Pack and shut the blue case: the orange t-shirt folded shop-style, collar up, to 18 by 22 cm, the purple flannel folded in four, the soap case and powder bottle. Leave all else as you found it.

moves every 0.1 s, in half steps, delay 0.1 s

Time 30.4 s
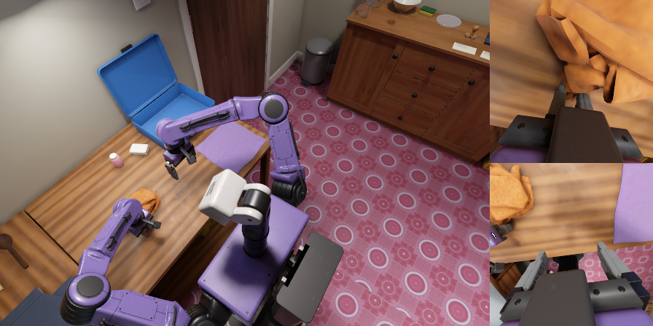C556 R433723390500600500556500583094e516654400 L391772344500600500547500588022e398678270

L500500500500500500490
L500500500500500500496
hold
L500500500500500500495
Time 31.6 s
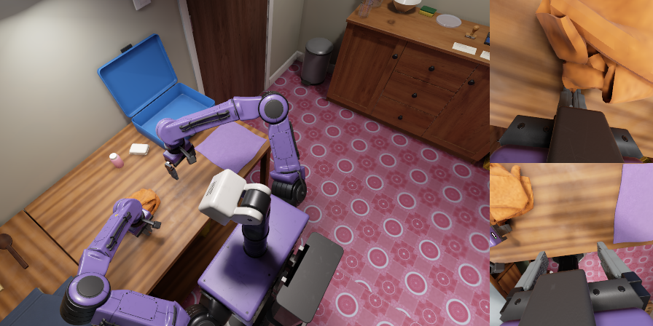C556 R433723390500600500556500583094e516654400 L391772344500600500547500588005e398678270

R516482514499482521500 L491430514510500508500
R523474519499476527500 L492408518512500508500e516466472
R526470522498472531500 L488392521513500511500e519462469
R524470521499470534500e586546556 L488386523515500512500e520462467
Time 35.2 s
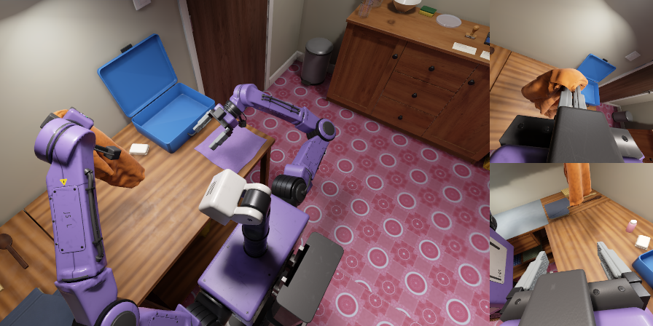C556 R455693400428542445440500580094e567711421 L390621357449550569560463571005e430646255

hold
hold
hold
hold
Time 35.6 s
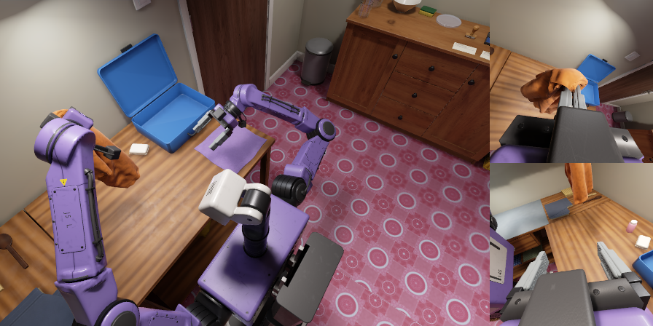C556 R455693400428542445440500580094e567711421 L390621357448550569560463571005e430646255

hold
hold
hold
hold
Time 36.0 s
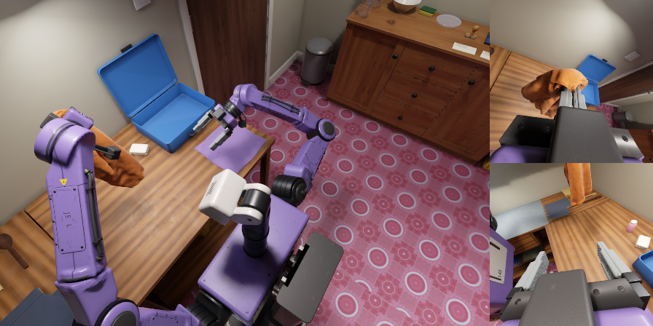C556 R455693400428542445440500580094e567711421 L390621357448550569560463571005e430646255

L500500500502500501500
hold
hold
hold
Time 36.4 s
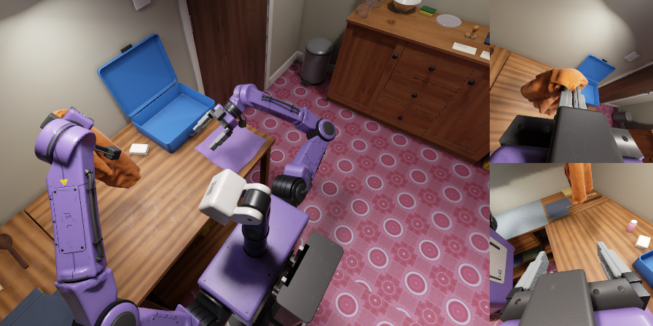C556 R455693400428542445440500580094e567711421 L390621357448550570560463571005e430646255

hold
hold
hold
hold
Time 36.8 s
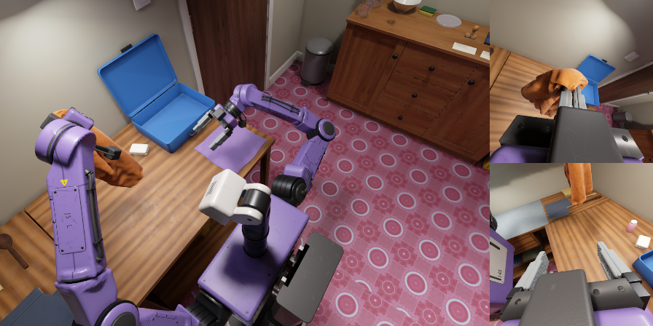C556 R455693400428542445440500580094e567711421 L390621357448550570560463571005e430646254

hold
hold
hold
hold
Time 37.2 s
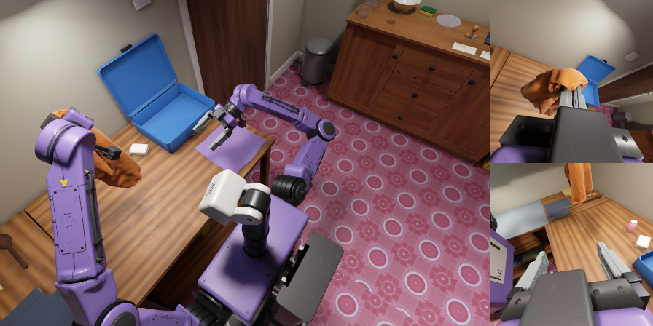C556 R455693400428542445440500580094e567711421 L390621357448550570560463571005e430646254

hold
R499490485499504502500
R498482470499510504494
R494468445500518506500
R490456426499524508496
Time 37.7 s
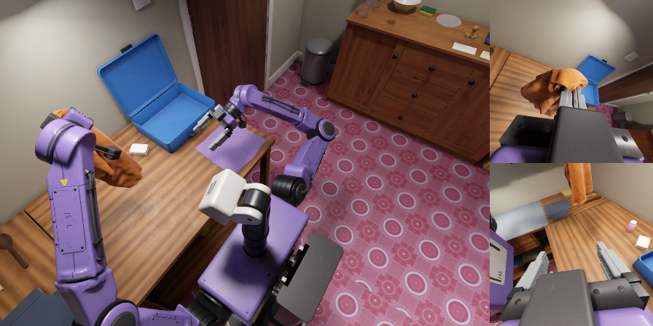C556 R455692399427542446441500581088e568711421 L390621357448550570560463571005e430646254

R485448414499528508500
R479446410497530509495
R472446412497532509500
R467446412496534511496
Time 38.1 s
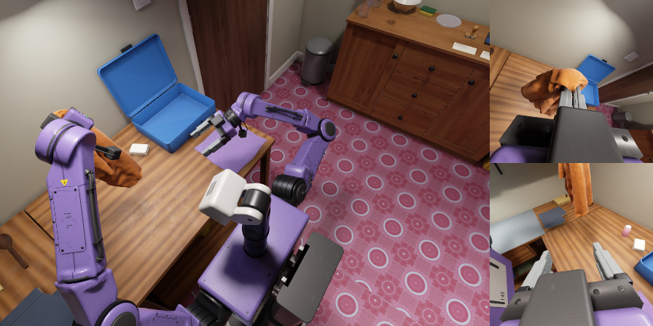C556 R453685387418539457453498588079e567709421 L390621357448550570560463571005e430646255

R460448414498534512500e464420506
R455450416498534512496e452408504
R446450418498534512500e438394502
R440450422495534513495e424386494
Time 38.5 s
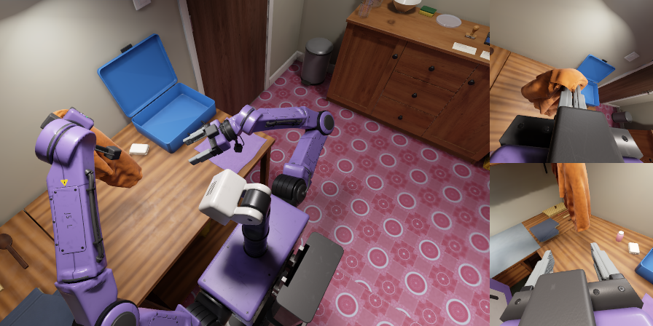C556 R447677374410534473471497596071e563697422 L390621357448550570560463571005e430646255

R433452426495534513500e416378481
R429454431495534513496e410374466
R423456437498532512500e401380457
R417458441498532512496e396388447
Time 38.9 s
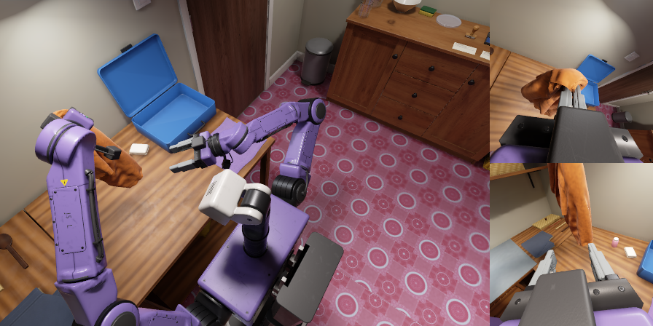C556 R437670362405528490489498599062e550679420 L390621357448550570560463571005e430646255

R412460448498532512500e396396434
R410464454497532509500e402406423
R420470461497528509500
R435476473497522508500
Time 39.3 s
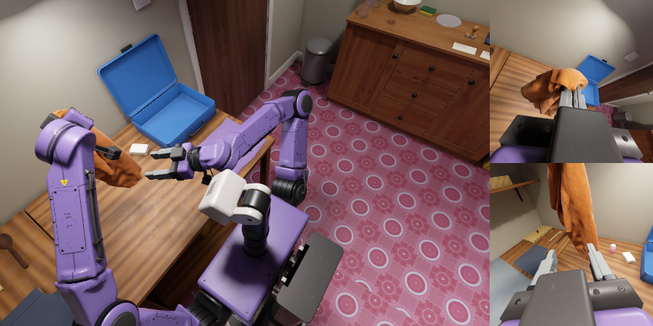C556 R423663354403523506506499600058e534662411 L390621357448550570560463571005e430646255

R458486485
hold
hold
R499498502
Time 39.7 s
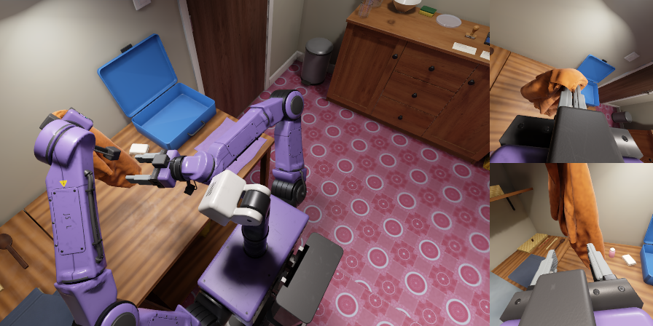C556 R415661350403520515515500599058e526655403 L390621357448550570560463571005e430646255

hold
hold
hold
hold
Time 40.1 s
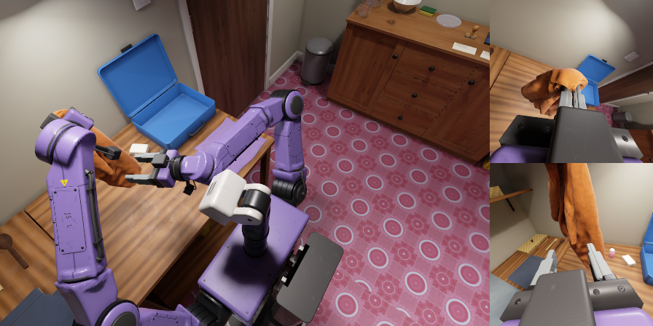C556 R415660350403520515515500599058e526654403 L390621357448550570560463571005e430646255

hold
R493502495502504501497
R484502490502506501493
R471504481501510503500e459484473
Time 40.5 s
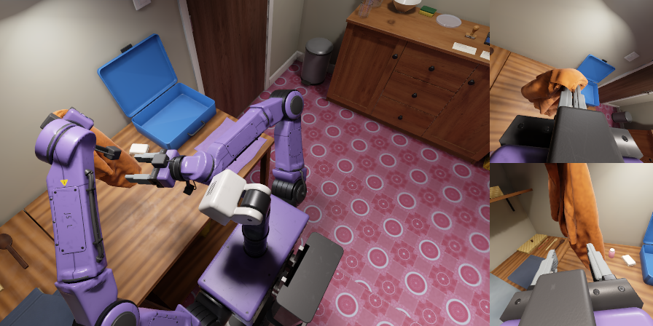C556 R415660350403520515516500599055e526654402 L390621357448550570560463571005e430646255

R460506475501514504496e439486468
R452508473501516504500e432484459
R450508474502518505496e436482448
R448508478502518505500
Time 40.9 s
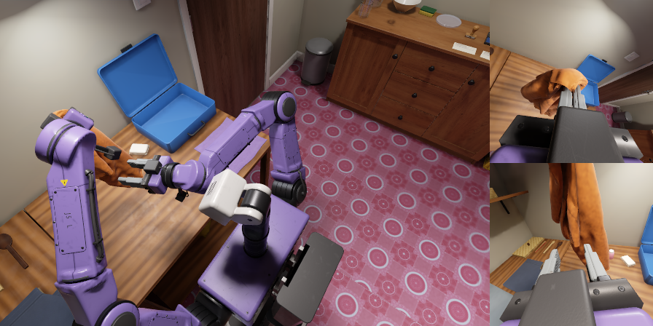C556 R409661347404518522522500598047e518652398 L390621357448550570560463571005e430646255

R447506481502520507496
R445506487502520507500
R443506493502520507497
R442508503502520507500
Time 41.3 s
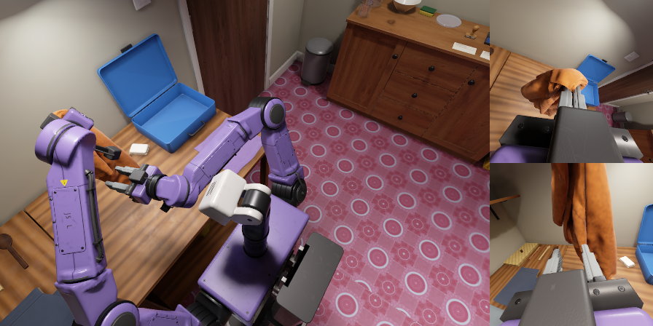C556 R401662344406515532532500595039e509649388 L390621357448550570560463571005e430646255

R444508510502516505500
R443508516502512505500e456510474
R445508519501506503500e459516490
R445508523e460520499
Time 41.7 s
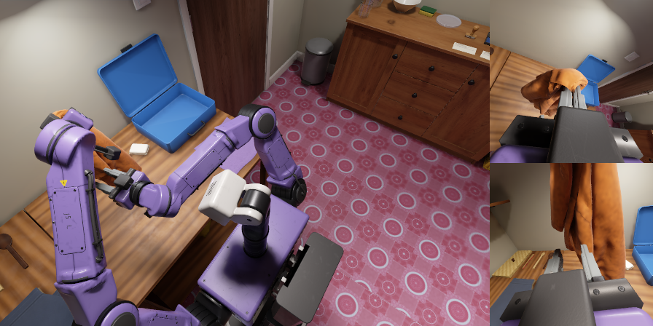C556 R392664345410512541541499591036e502648380 L390621357448550570560463571005e430646255

R447508524
R455506525
R466504520
R478502514
